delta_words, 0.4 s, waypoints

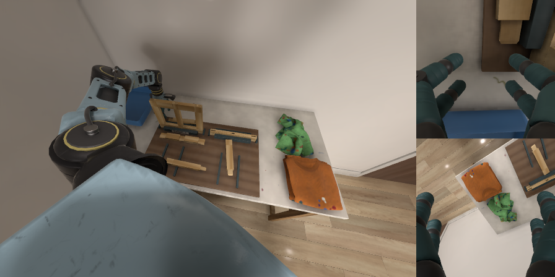R 355 45 98, 0 100 0, -76 0 65, 112, tips 19 -66 131, 19 66 131, -19 66 131, -19 -66 131. L -267 609 598, -1 100 -7, -14 -7 -99, 50, tips 19 34 131, 19 -33 131, -19 -33 131, -19 33 131. Base. Head 41 56. Camera 661, 0 83 56, 100 0 0

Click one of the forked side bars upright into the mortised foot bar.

R right 0 tipaway 0 L right 2 down 25 near 1 tipaway 0 open 1t500499500i500499500m500499500r500500500 B500500500 E499500
